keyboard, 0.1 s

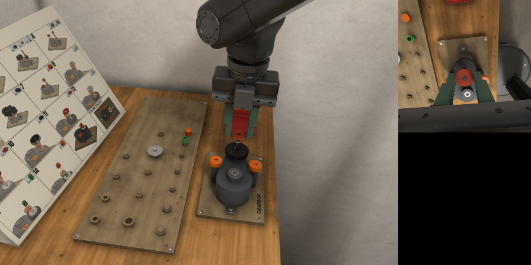R 87 388 512, 0 100 0, 99 0 -15, 30. Camera 498, 2 61 79, 100 -2 0

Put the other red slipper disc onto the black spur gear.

> f1 x8
